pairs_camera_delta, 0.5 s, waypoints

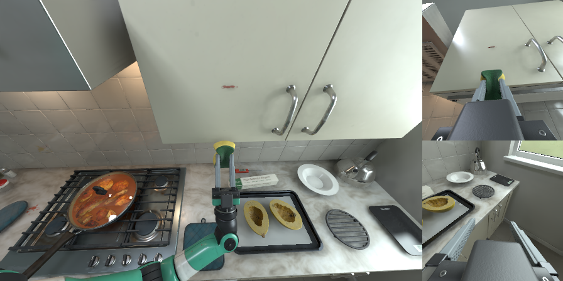R 389 500 363, 69 9 72, 57 54 -62, 80. L 41 52 427, -2 -100 -2, 100 -2 3, 29. Base. Head 55 41. Camera 1727, 0 -75 -66

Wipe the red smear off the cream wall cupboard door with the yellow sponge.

R: position x=+0 y=+0 z=+0 | L: position x=+1 y=-20 z=-17 rotation rx=+0.1 ry=+0.0 rz=+0.0 grip=-2 | base forward=+0 left=+0 turn_left=+0.0
